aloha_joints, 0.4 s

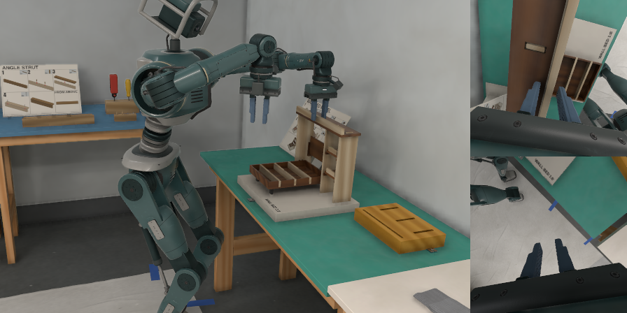R joints 116 66 -90 105 -73 110 -47, 400 -330 389, 0 0 -100, 100 -2 0, 24. L joints 98 18 -85 68 -86 99 -6, 551 89 307, 1 0 -100, -84 -54 -1, 31. Torso joints 409. Base. Camera 630 -1709 744, -20 93 -32, 97 22 3
[1.704, 0.312, -1.490, 1.191, -1.505, 1.731, -0.113, 0.28, 2.023, 1.150, -1.564, 1.834, -1.268, 1.923, -0.813, 0.22, 0.409, 0.000, 0.000, 0.000]

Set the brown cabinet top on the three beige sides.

[1.744, 0.416, -1.460, 1.311, -1.462, 1.789, -0.085, 0.28, 2.023, 1.150, -1.564, 1.835, -1.268, 1.923, -0.811, 0.22, 0.409, 0.000, 0.000, 0.000]
